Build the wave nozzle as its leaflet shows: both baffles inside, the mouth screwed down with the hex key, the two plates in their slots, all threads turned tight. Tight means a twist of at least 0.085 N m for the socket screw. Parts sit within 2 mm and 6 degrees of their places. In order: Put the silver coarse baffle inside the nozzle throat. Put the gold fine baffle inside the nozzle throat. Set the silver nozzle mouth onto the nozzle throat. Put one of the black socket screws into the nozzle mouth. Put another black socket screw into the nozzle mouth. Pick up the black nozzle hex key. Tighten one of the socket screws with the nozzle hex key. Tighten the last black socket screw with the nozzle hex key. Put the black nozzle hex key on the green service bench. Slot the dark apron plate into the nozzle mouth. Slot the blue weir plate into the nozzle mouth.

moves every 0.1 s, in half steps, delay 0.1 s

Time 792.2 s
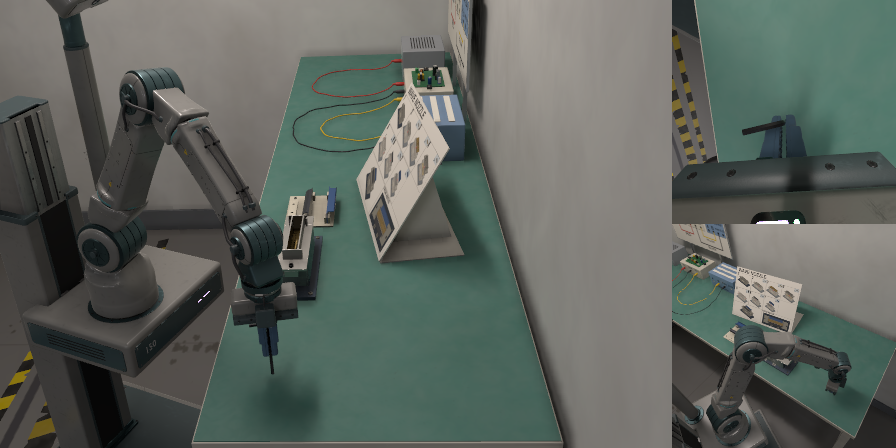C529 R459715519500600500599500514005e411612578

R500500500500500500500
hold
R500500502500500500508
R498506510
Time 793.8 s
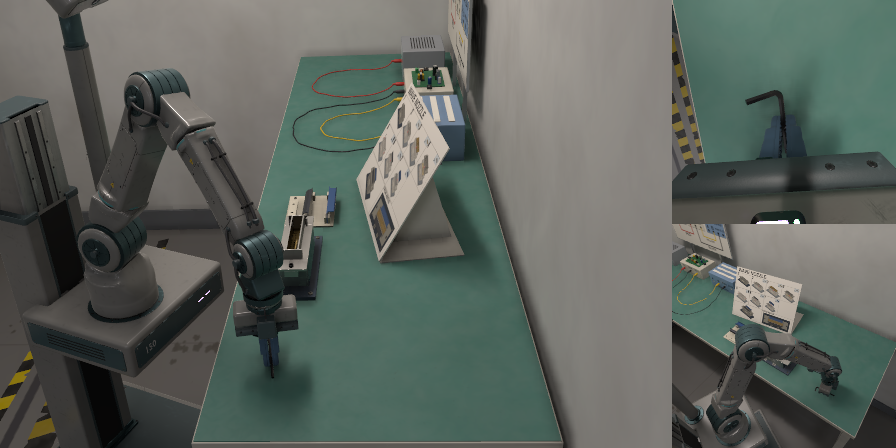C529 R458724526500600500599500514013e412612579

hold
hold
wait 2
R501478504
R501456516500500498518
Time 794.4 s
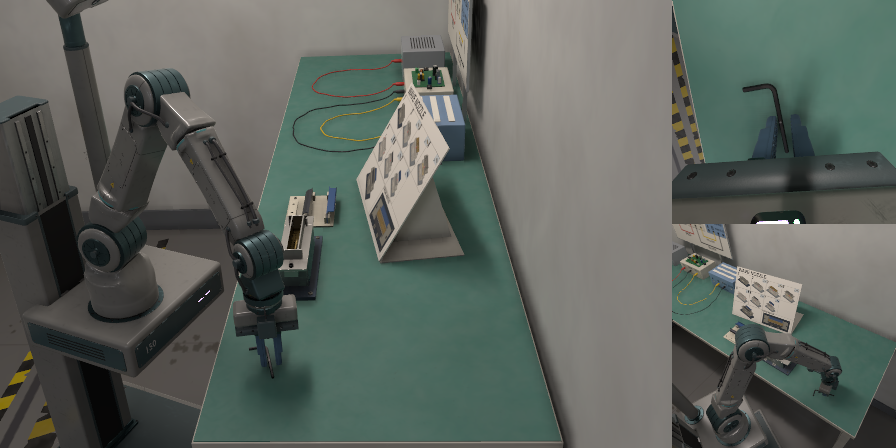C529 R458724526500600500599500514016e411612580

R503444547501500496500
R505446578501502494500
R510448596502504492500
R509450600502504492500
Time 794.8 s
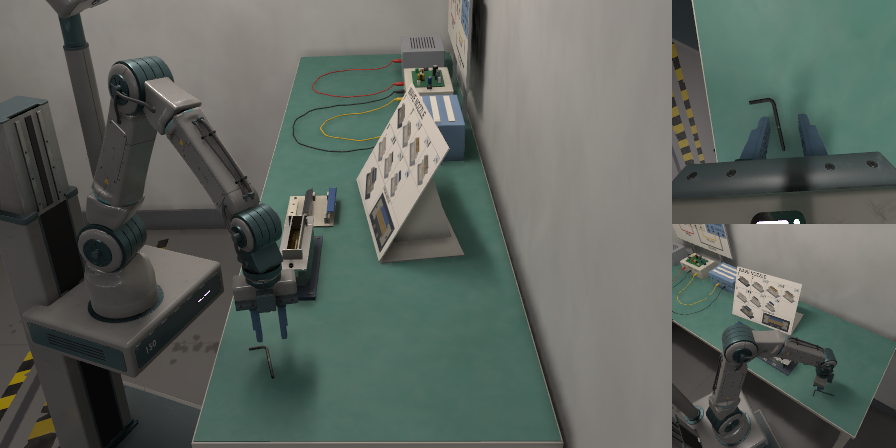C529 R459712538504600500599496513034e399606588

R509450602502504492500
R507452603503502493500
R507452603503502493500
R509456602502504492500
